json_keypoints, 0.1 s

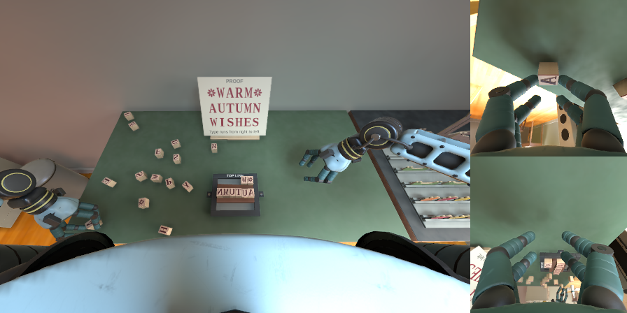R 343 -255 92, -2 39 -92, -100 -7 0, 38, tips 19 -27 131, 19 27 131, -19 28 131, -19 -28 131. L 172 465 41, -30 -25 -92, 63 -77 0, 27, tips 19 21 131, 19 -22 131, -19 -20 131, -19 21 131. Base. Head 0 60. Camera 118 0 586, 50 0 -87, 0 -100 0
{"right": {"points": [345.5, -301.1, 202.2, 371.7, -252.7, 91.7, 313.4, -256.6, 91.6], "thumb": [18.6, -27.3, 131.5], "index": [18.6, 27.3, 130.8], "middle": [-18.6, 27.7, 130.9], "ring": [-18.6, -27.7, 130.9]}, "left": {"points": [208.2, 494.8, 151.9, 187.2, 446.7, 41.5, 157.5, 482.9, 41.3], "thumb": [18.7, 21.1, 130.9], "index": [18.6, -22.0, 131.0], "middle": [-18.6, -20.0, 130.6], "ring": [-18.6, 20.6, 130.9]}, "base": [0.0, 0.0, 0.000], "head": [-0.001, 1.050]}

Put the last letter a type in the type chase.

{"right": {"points": [345.4, -301.2, 202.2, 371.7, -252.6, 91.8, 313.2, -256.5, 91.7], "index": [18.6, 27.5, 130.7], "middle": [-18.6, 27.1, 131.2], "ring": [-18.6, -27.0, 131.2]}, "left": {"points": [208.0, 495.1, 159.5, 182.0, 453.2, 49.0, 162.4, 477.1, 48.9], "thumb": [18.7, 15.5, 129.2], "index": [18.6, -12.5, 128.3], "middle": [-18.6, -14.3, 128.7], "ring": [-18.6, 13.7, 128.9]}, "base": [0.0, -0.1, 0.000], "head": [0.001, 1.049]}
